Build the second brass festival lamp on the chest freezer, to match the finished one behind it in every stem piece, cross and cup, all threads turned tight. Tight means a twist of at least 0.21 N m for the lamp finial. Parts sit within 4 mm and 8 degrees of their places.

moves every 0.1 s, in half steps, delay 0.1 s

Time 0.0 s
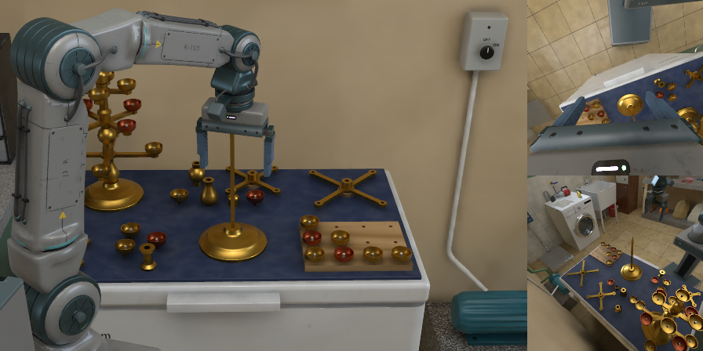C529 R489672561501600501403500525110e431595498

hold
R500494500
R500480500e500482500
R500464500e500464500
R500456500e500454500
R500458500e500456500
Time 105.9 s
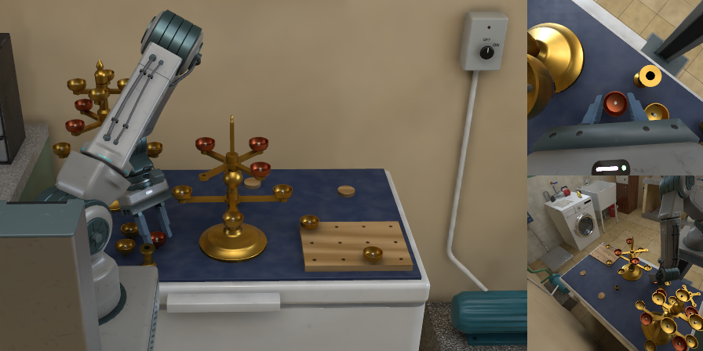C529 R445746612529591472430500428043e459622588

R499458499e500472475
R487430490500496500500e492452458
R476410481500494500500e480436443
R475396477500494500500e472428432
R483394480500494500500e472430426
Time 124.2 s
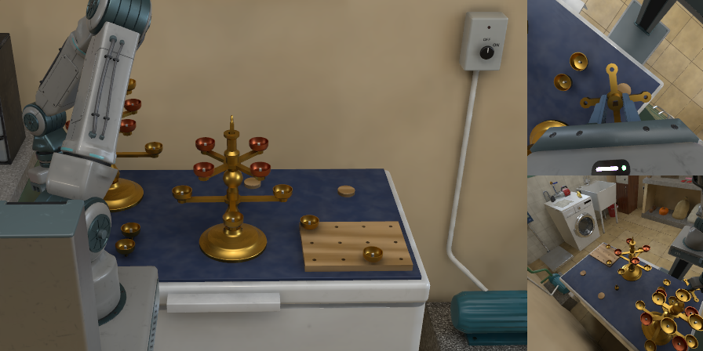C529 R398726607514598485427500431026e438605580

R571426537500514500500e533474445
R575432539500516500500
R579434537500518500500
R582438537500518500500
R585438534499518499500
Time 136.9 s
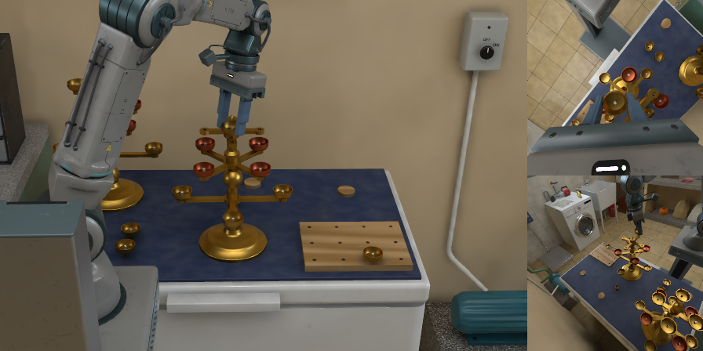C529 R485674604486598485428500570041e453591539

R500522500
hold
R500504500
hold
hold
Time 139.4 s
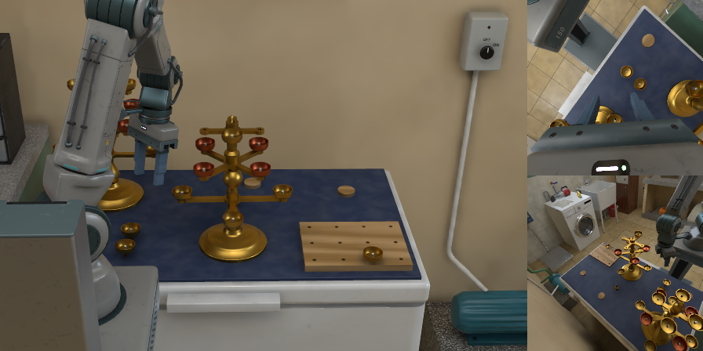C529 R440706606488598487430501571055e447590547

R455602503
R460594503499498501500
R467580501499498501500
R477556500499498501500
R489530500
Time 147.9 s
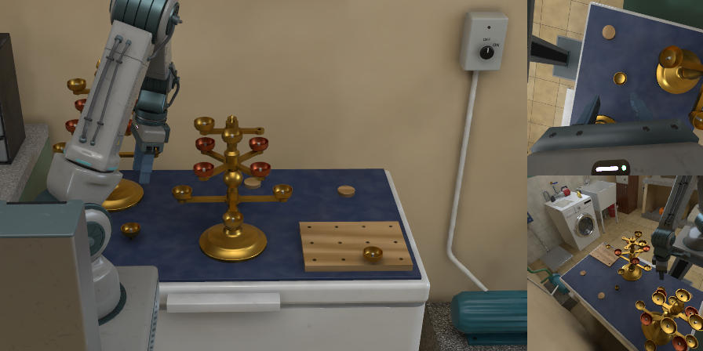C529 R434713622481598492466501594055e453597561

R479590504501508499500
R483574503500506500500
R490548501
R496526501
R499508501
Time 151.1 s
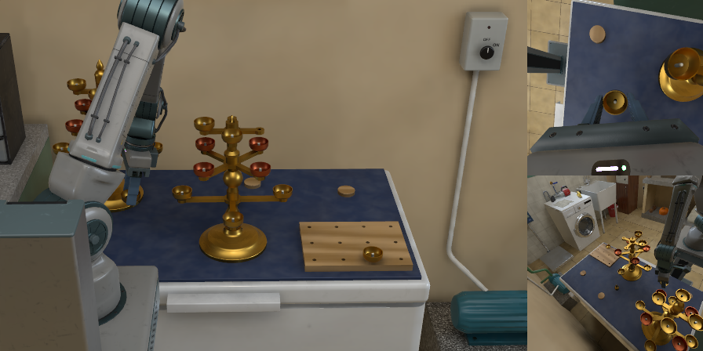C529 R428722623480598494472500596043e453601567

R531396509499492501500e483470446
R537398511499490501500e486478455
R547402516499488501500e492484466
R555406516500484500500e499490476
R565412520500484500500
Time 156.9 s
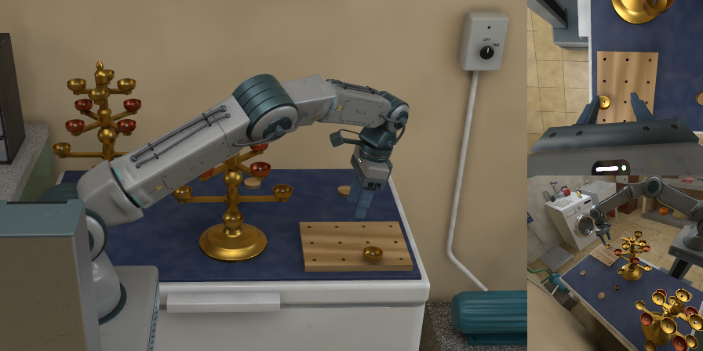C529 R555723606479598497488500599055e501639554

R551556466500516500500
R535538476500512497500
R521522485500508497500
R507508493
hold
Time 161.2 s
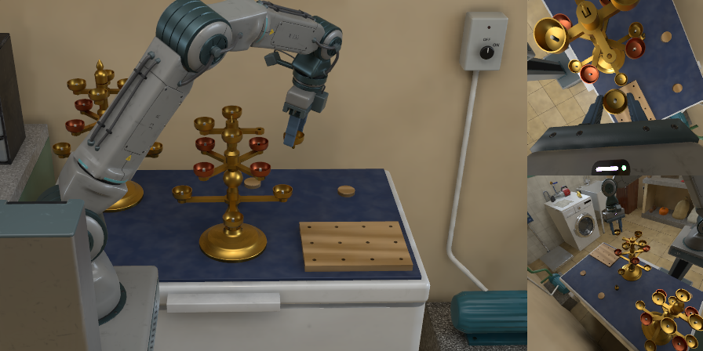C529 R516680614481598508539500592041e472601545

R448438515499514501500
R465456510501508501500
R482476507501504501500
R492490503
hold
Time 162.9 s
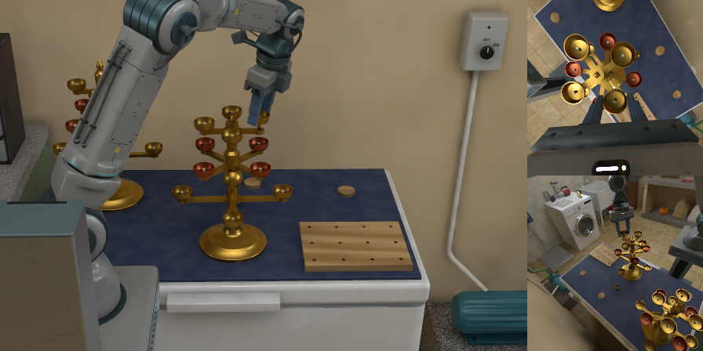C529 R499675620481598510548500587041e461595545

R500512500e508504497
hold
hold
hold
R500500500500500500514
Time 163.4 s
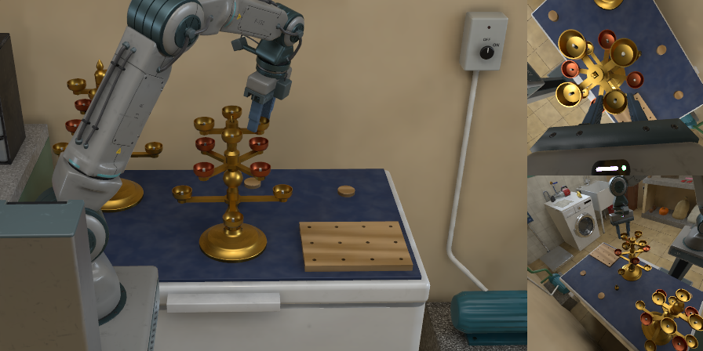C529 R499678620481598510548500587041e462596545

hold
hold
hold
R503490500
R506474500499500499500
R508460517497502494500
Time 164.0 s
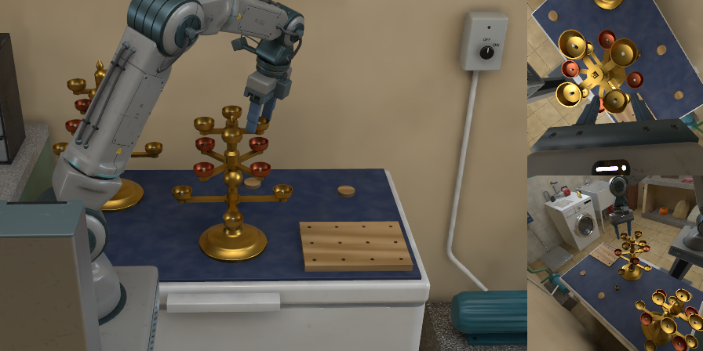C529 R499677620481598510548500587055e462596545

R510458550493506487500
R508470579489510480500
R504490598485510476500
R497512599483510474500
R488530596483512474500e502550596
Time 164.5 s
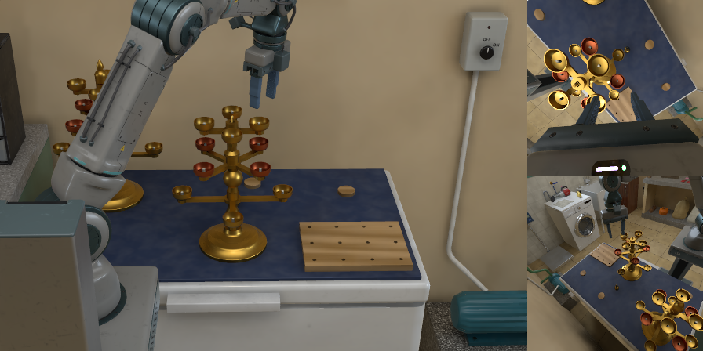C529 R501669634494600503553500585055e462600556

R480548588485512476500
R476564575486512477500
R471578562487510482500
R469586551487508484500
R467592538489508486500
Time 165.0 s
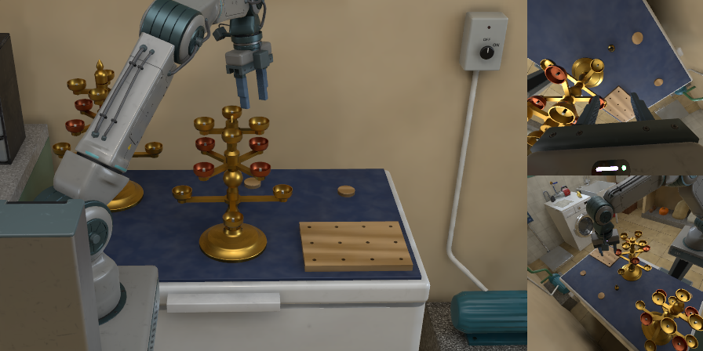C529 R496682656514598489562500578055e460614580

R466596531490508487500
R466596522492506489500e484546547
R467598518492504489500e487548544
R470600513493504490500
R469602511493504490500
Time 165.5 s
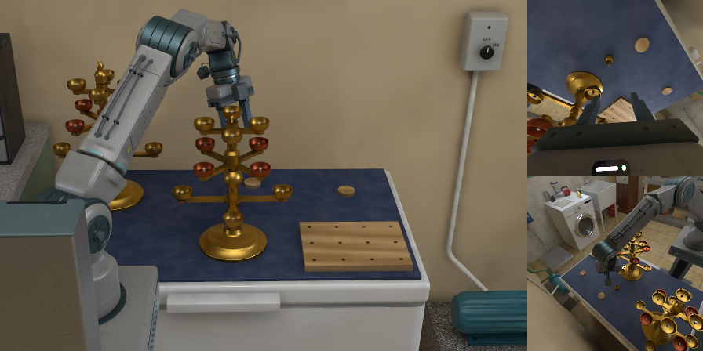C529 R488707664523595478567501574055e456627595

R472594506493504493500
R476580504494504494500
R484558501496502496500
R489536500
R494516500500500497500
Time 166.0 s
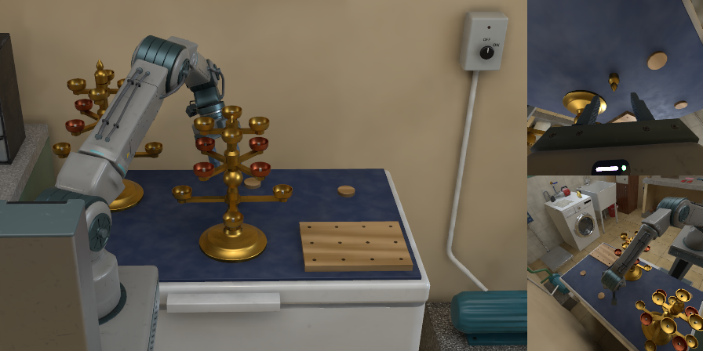C529 R481729666528592472570501572055e451639604

R497506500
hold
hold
hold
hold
R504512496499500501491
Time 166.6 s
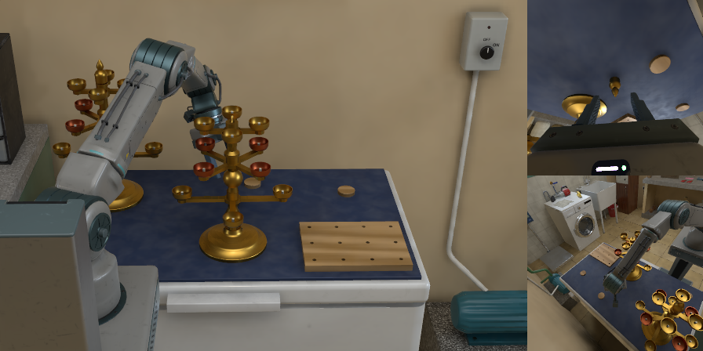C529 R480732666530591472570500572055e450640605

R510526490e514512500
R516546485500500500500e518516499
R518556482
R520556480
R517550483
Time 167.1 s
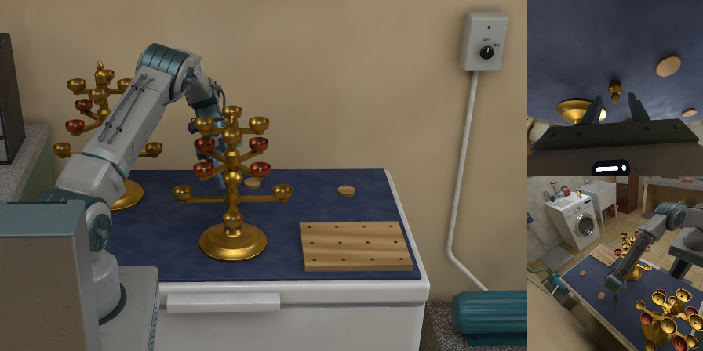C529 R483740663529591471570500572046e453643605

R513538490
R507526493
R504514496
hold
hold
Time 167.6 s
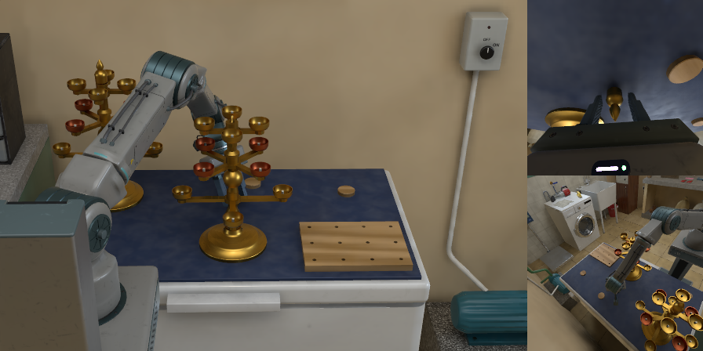C529 R486749660529591471570500572046e455647606

hold
R500498500500500500460
R500498500500500500460
R500500500500500500460
R500500500500500500490
R500490500500500500490
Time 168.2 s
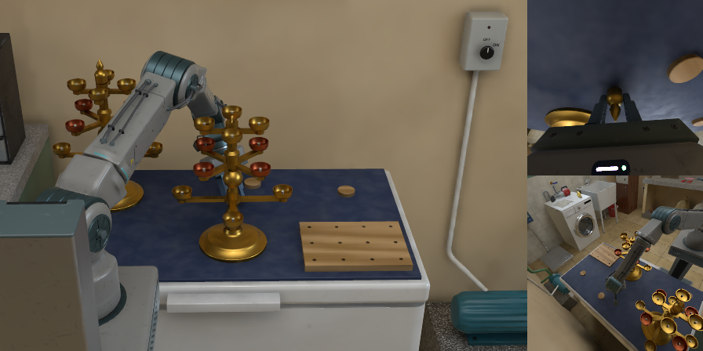C529 R486749660529591471570500572029e455647606

R500470500500500500490
R500440500
R500412500e500450477
R499394501
R500388500
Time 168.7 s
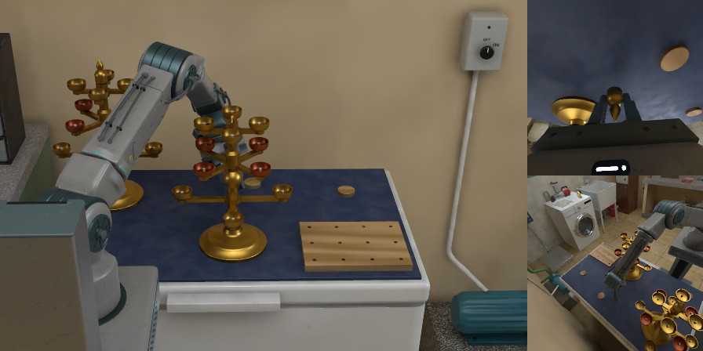C529 R486738660529591472569500572029e455640603

R497388500500502500500
R497388500
R496388499e492456475
R496388499e493462476
R494388497499502499500e490466479
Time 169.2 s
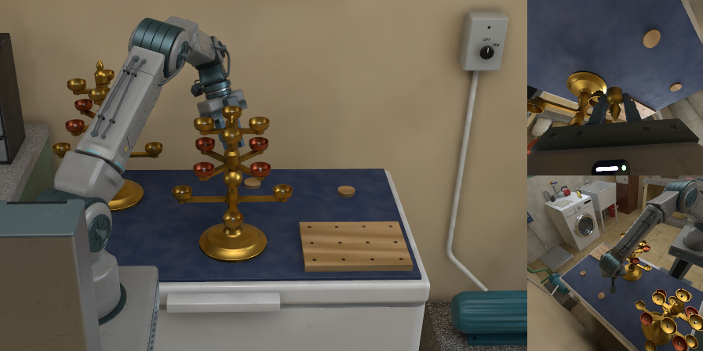C529 R485709660529591472570500571029e452626596

R490388496499504499500
R487388490500504500500
R486390480499504501500
R487400462
R490418439
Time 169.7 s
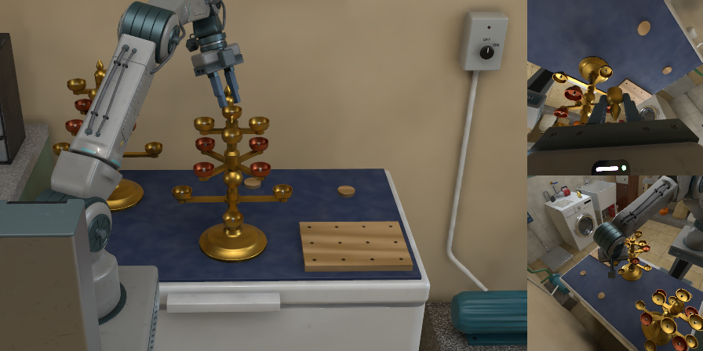C529 R483680658528591471572500570029e448616589

R500438415
R510456400500498500500e492428409
R517470395500496500500e491434405
R520476395500496500500e485444408
R517482407500496500500
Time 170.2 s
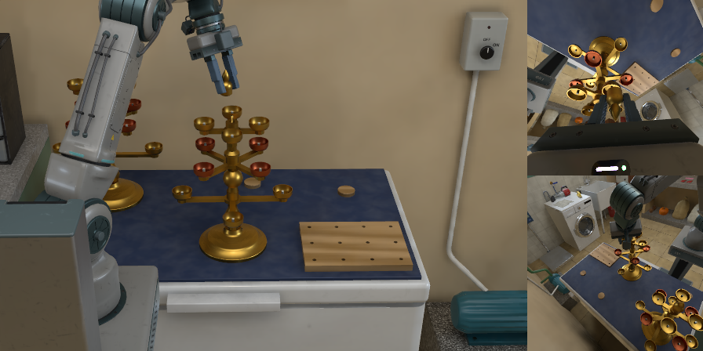C529 R484665636529591471571500570029e445599569

R514488427
R510492451
R506496472
R503496486
hold
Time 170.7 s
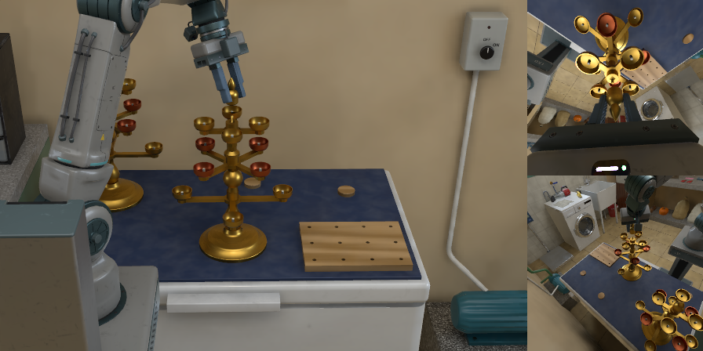C529 R487662618529591472570500572029e441591555

hold
R500500500
hold
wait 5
R500512500
R497524500
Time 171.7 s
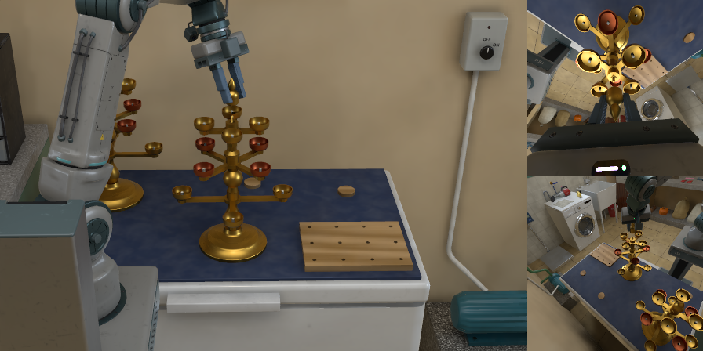C529 R487662618530591472570500572029e440591554

R497530500
R499526501
R500520500
R500514500
R500508500
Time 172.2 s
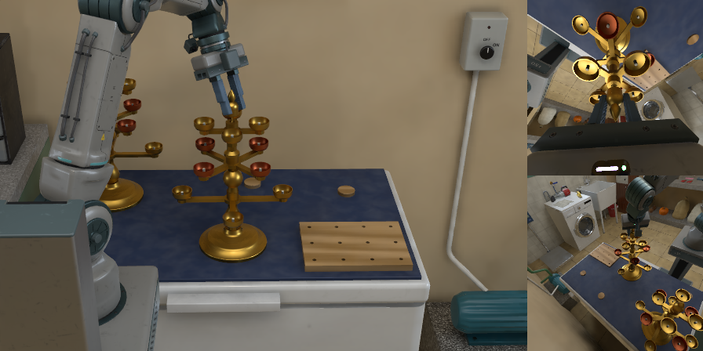C529 R487669618530591472570500572029e441592555

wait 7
R500502500
R499496499
R499494499
R499496499
R499502499
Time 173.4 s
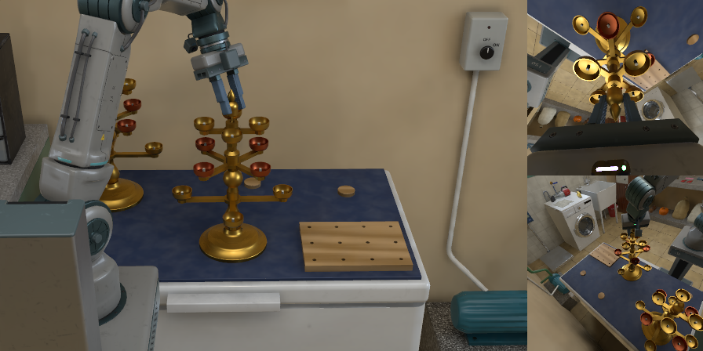C529 R487668618529591471570500572029e441592555

R500506500
R500506500
R500508500
hold
hold
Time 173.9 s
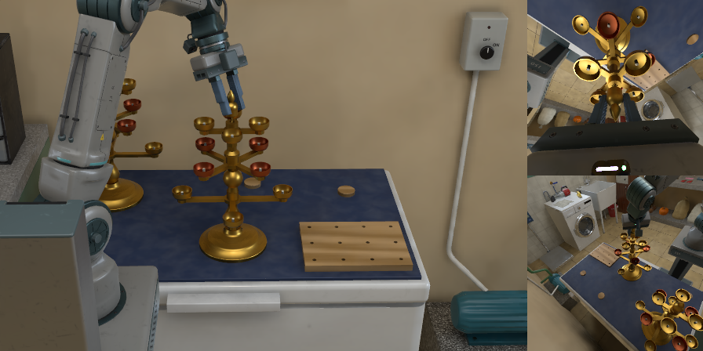C529 R487669618530591472570499572029e441591555

R500494500
R500480500
R501468501
R501468499
R503478500
R501488501
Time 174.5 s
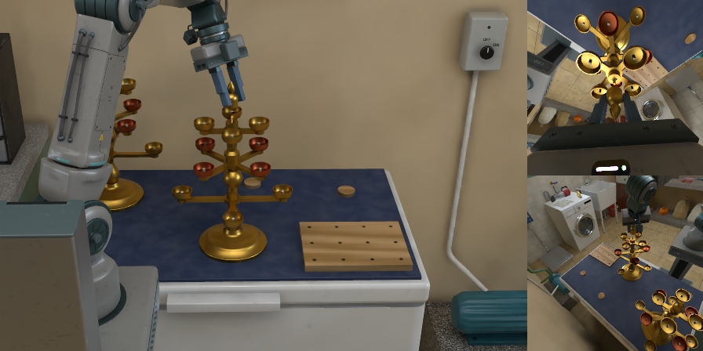C529 R487663618530591472570500572029e440591554

R500494500
R500496500
hold
hold
hold
hold
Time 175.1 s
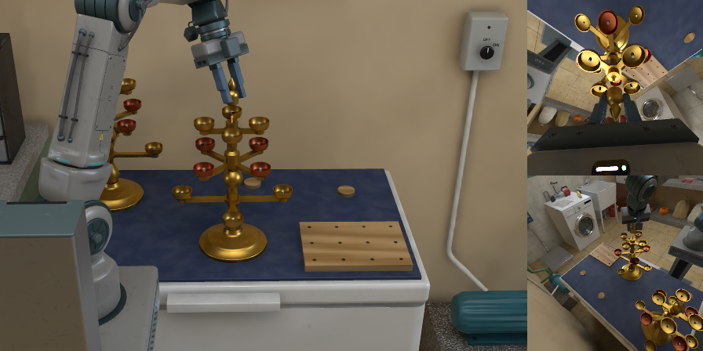C529 R487662618529591471570500572029e440591554

hold
R499512501
R499526501
R497530500
R499526499
R499520499
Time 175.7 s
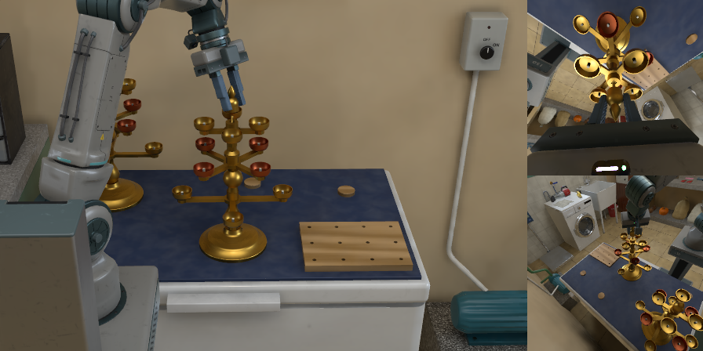C529 R487667618530591471570500572029e440591555

R500516500
hold
hold
hold
R500502500
R500506500
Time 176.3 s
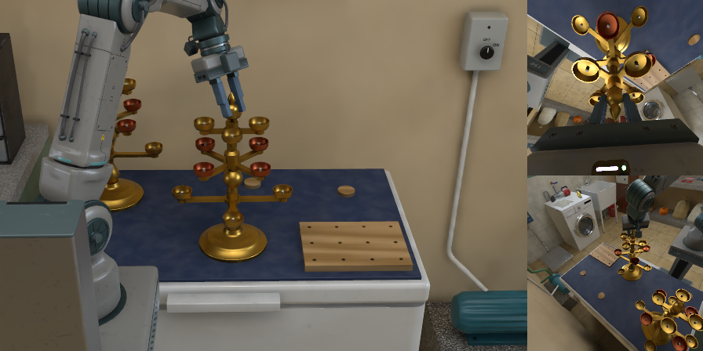C529 R487670618530591471570500572029e441592556

R500506500
R500506500
hold
hold
hold
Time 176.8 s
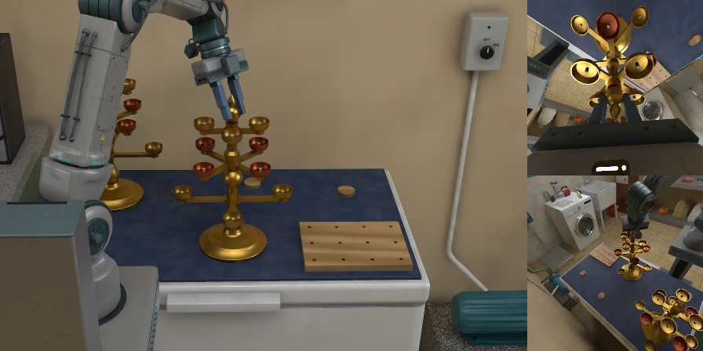C529 R487671617529591471570500572029e441592556

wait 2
R499502501500500500511
hold
R500500500
hold
R501500499501500501500
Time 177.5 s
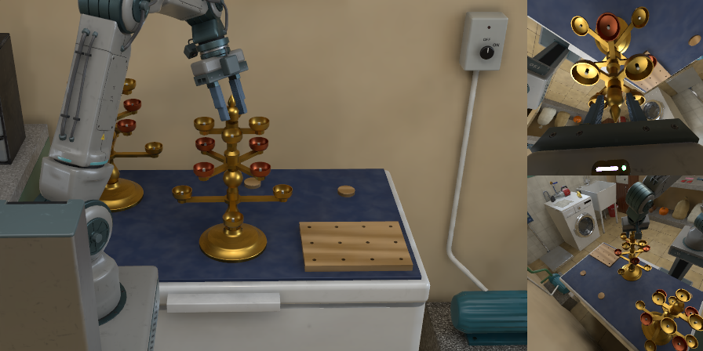C529 R487671618529591471570500572040e441592556

R499500501506500506500
R497500503511500511500
R499500501515500516500
R497502503520500520500
R496502504523500523500
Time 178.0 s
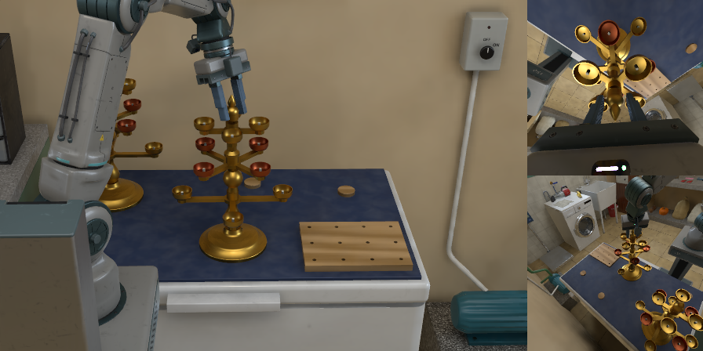C529 R487672618521596480570500572040e441591554

R496500504523500523500
R496498504523500523500
R497500503518500518500
R499500501511500514500
R499500501508500509500
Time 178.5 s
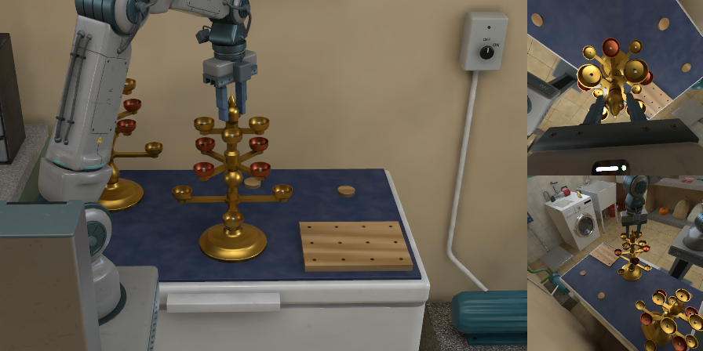C529 R486672619503600498570500572040e442589548

R499500501
hold
hold
hold
R500500500499456501497e510500496
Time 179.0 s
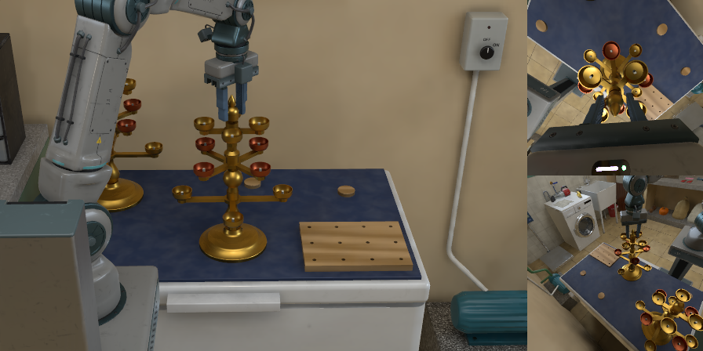C529 R485672619500600500570500572040e442589547

R500500500499412501497
R501500499500394500500
R500500500501392501500
R499498499501392501500
R500500500500392500500
